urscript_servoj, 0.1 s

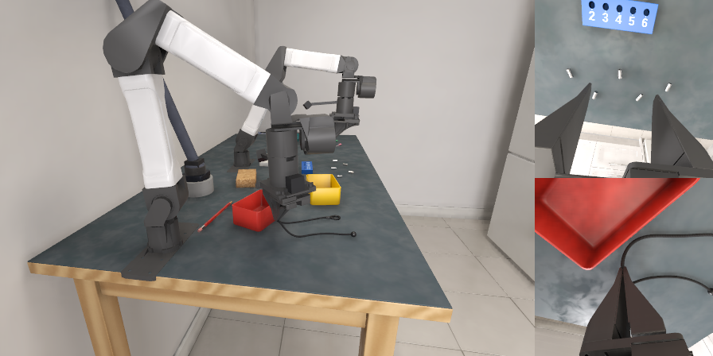R joints 11 -4 126 55 89 62, 281 -217 893, 5 2 -100, 78 62 5, 2. L joints 1 27 72 83 89 -1, 398 293 968, -4 -2 -100, 2 100 -2, 75. Camera 372 -773 1171, -18 93 -32, 98 18 -2
servoj([0.1871, -0.0729, 2.2071, 0.9553, 1.5617, 1.0904]) # right
rq_move(250) # right
servoj([0.0097, 0.4678, 1.2639, 1.4465, 1.5486, -0.0093]) # left
rq_move(0) # left

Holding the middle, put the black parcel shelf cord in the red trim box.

servoj([0.2003, -0.1141, 2.1365, 1.0312, 1.5742, 1.0756]) # right
rq_move(255) # right
